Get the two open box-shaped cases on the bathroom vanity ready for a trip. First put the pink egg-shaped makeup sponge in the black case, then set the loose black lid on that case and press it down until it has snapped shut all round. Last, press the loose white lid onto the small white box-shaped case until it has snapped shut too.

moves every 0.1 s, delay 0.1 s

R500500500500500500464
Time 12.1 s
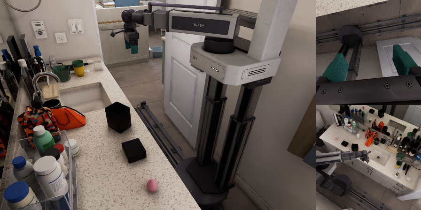C534 R460603551500600500457500590094e483554540

R500500492
R501500479501501501500
R502500463502501501500
R503500450503502501500
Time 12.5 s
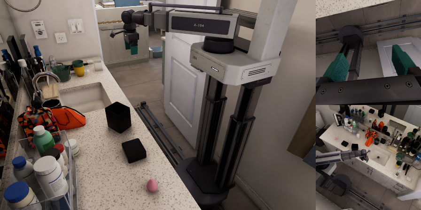C534 R460603543499600501458498591082e484554533

R504500444503502502500
R504500442502502503500
R504500442501502503500
R504500442501502502500
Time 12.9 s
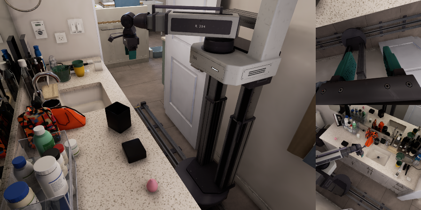C534 R462603520496600506461493592058e488554513

R505500443501502503500
R505500442501502503500
R506499442500502504500
R507499441500501504500
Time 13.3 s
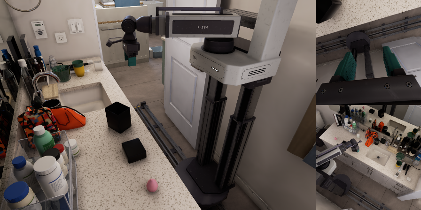C534 R464603500493599508463490592058e491554499

R508500442500501504500
R508499442499501503500
R508499442499502504500
R509499442498502504500
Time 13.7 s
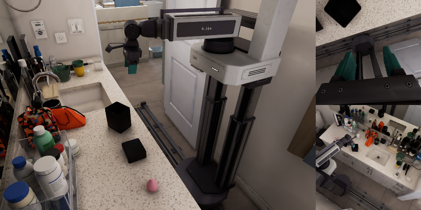C534 R467602477488599509466488593058e496554481

R510500442498502504500
R510500442498501504500
R511500443497501504500
R512499442497501504500
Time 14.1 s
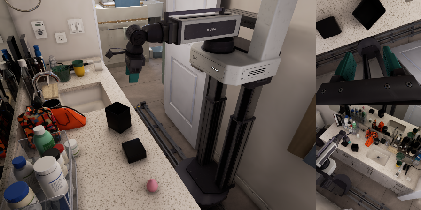C534 R471602452482598508469487594058e502554460

R513499442497501503500
R513499442497501503500
R513499443496502503500
R514499442496502504500
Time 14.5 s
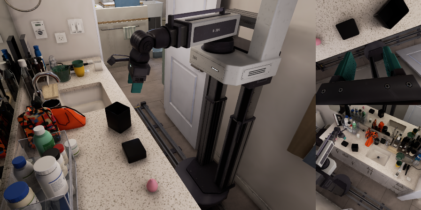C534 R476602432478597505471488595058e506554447

R515499442495501504500
R515499443495501503500
R515499443496501503500
R515498442496501503500
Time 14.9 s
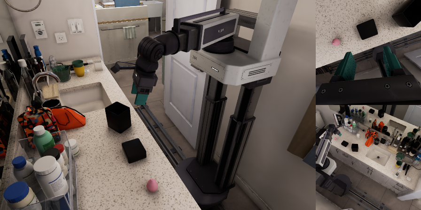C534 R482601409473596501474492596058e511554430

R515498442495501503500
R516498443495502503500
R516498442495502503500
R517498442495501502500
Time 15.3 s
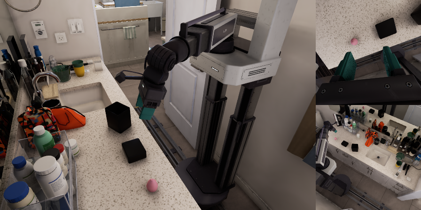C534 R488600387468595497477496597058e516554412

R514498450495501502500
R511498460496501502500
R507499475
hold
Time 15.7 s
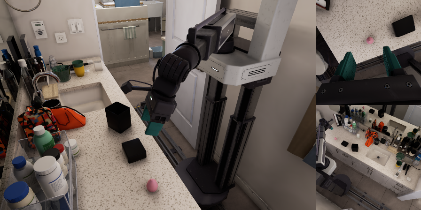C534 R493600368465593492478500598058e521554396

hold
hold
hold
hold
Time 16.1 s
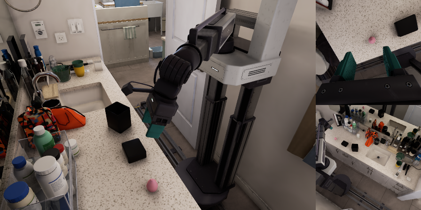C534 R494600367465593492478501598058e522554393

R500503499
R500508499e500508500
R500514500e500514500
R500519500e500519501
R500524500e499522501
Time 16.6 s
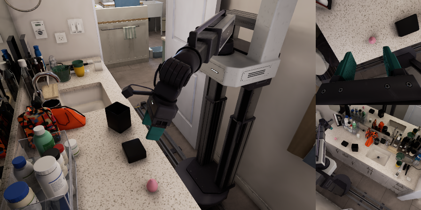C534 R494603367465593492478501598058e522559393

R500528500e498524500
R500531500e498524500
R500531500e498524500
R500529500e499524500
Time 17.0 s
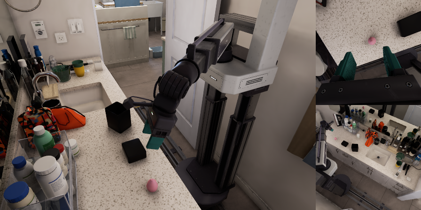C534 R494612367466594492478501598058e521566393

R500530500e500524501
R500530500e500524500
R500529500e500524500
R500529500e500524501
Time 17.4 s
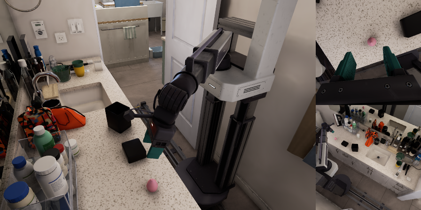C534 R494623367466594492478501598058e521579393

R500531500e499524500
R500530500e499524500
R500529500e500524500
R500530500e500524500
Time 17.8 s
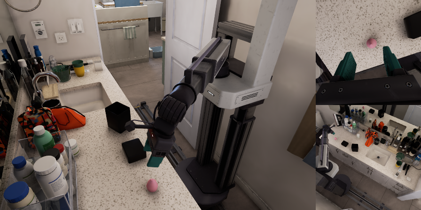C534 R494632367467594492478501598058e521586393

R500530500e500524500
R500529500e500524500
R500529500e500524500
R500529500e500524500
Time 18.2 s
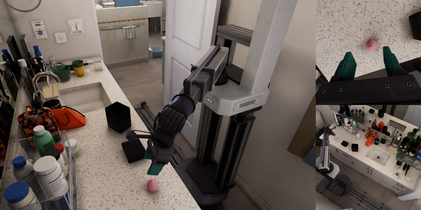C534 R494642367466594492478501598058e521596393

R500529500e500524500
R500526500e501524501
R500521500e502522501
R500515500e502515501
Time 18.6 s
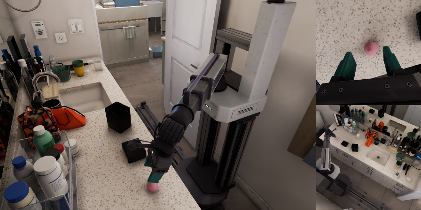C534 R494652367466594492478501598058e521606393

R500507500e501507501
hold
hold
R500501500
R500507500e500507501
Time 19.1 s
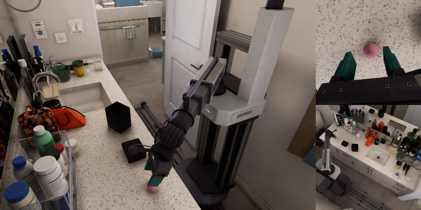C534 R494656367465593492478501598058e522610393

R500515500e500515501
R500522500e500521501
R500524500e500524501
R500520500e500521501
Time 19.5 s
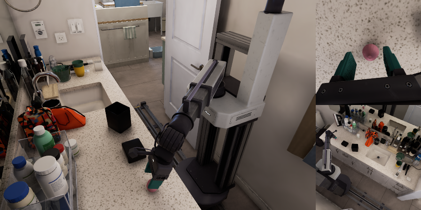C534 R494661367465593492478501598058e522615393

R500512500e500512501
hold
hold
R500499500500500500460
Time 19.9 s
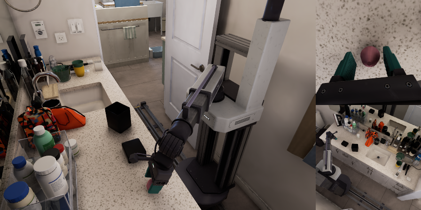C534 R494666367465593492478501598058e522621393

R500500500500500500460
R500500500500500500460
hold
hold
R500500500500500500465
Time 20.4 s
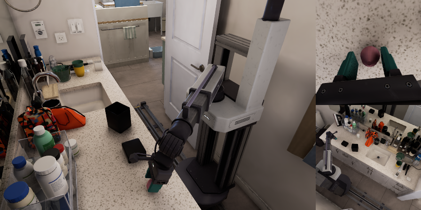C534 R494666367465593492478501598045e522621393

hold
hold
hold
hold
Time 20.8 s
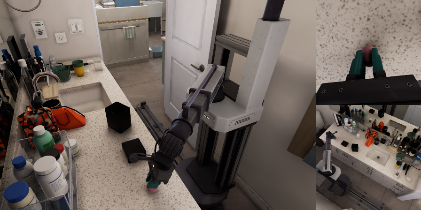C534 R494666367465593492478501598017e522621393

hold
R500500500500500500497
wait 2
R500499500
R500496500e500496501
R500489500e500489501
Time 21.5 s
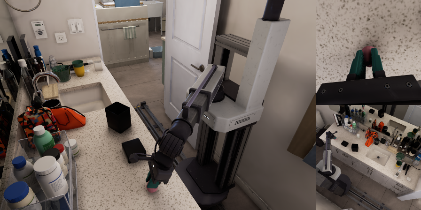C534 R494666367465593492478501598016e522621393

R500482500e500482501
R500475500e501478501
R500470500e503476501
R500469500e503476501
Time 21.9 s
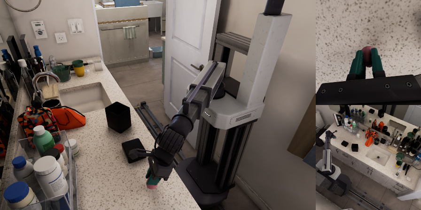C534 R494659367465593492478501598016e522612393

R500470500e502476501
R500470500e501476501
R500471500e500476501
R500471500e500476501
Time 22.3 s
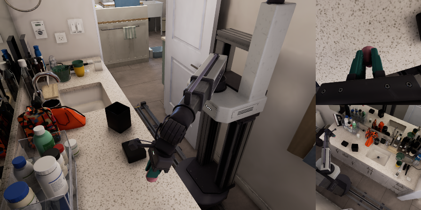C534 R494650367464593491478501598016e522605393

R500471500e500476501
R500470500e500476501
R500470500e500476501
R500472500e500476501
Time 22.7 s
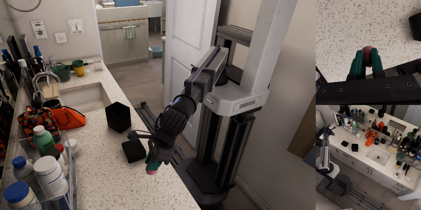C534 R494640367464593491478501598016e522595393

R500476500e498476500
R500482500e498482500
hold
hold
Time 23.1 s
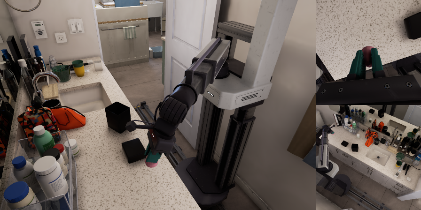C534 R494630367465593492478501598016e522585393

hold
hold
hold
R494501512500503499500
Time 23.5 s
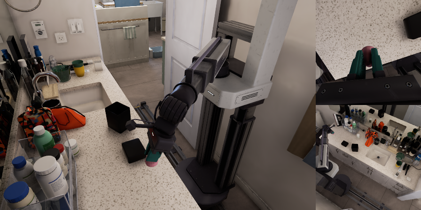C534 R494630367465593492478501598016e522585393

R488502525500507497500
R481502540499510495500
R477503547499512495500
R475503551500513494500
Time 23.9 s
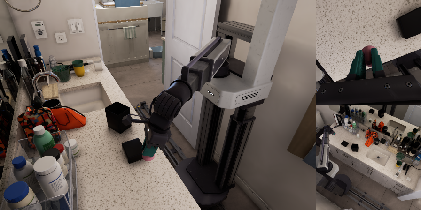C534 R490631375468595494486502599016e517585400

R475503551500514494500
R476503552500514494500
R476502552500514495500
R475502552500514495500
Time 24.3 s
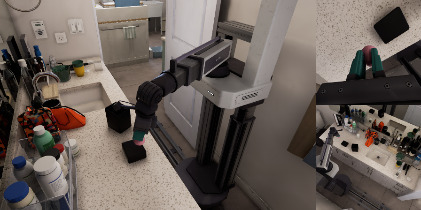C534 R479632398476597498507503600016e505585420

R475502552500514494500
R475502551500514494500
R475501552500515494500
R475501551500514495500
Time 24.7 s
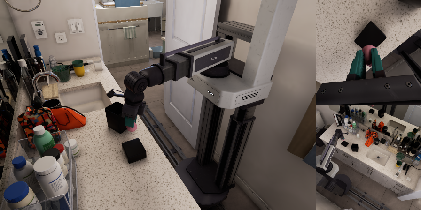C534 R470633416483599501524503597016e497585432

R475501551499514495500
R475502551499514495500
R475501551499514495500
R475501550499514495500
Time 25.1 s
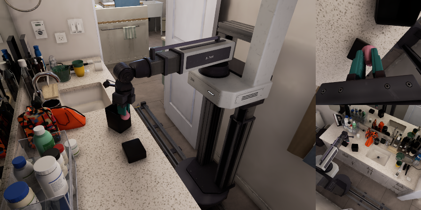C534 R460633437491600502542502591016e486585448

R475500549499514495500
R479500541499512495500
R484500531499508497500
R492500516500504499500
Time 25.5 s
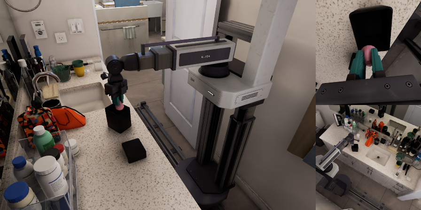C534 R450634457499600500559500580016e474585466

R497500506
hold
hold
R500502500
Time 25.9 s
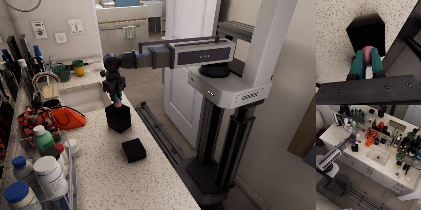C534 R449634460500600500561500579016e473585467

R500508500e499508500
R500516500e499516500
R500524500e499522500
R500529500e499524500
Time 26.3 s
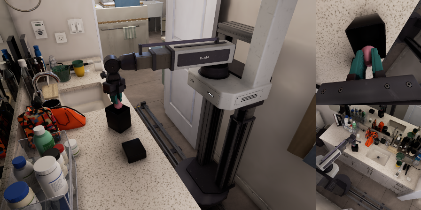C534 R449636460500600500561500579016e473588467

R500531500e499524500
R500531500e499524500
R500530500e499524500
R500530500e499524500
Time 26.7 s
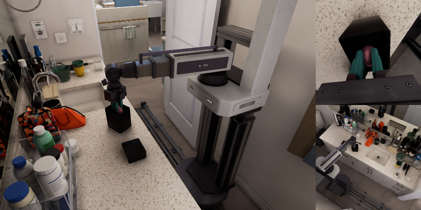C534 R449648460500600500561500579016e473600467

R500530500e499524500
R500527500e499524500
R500521500e499521500
hold
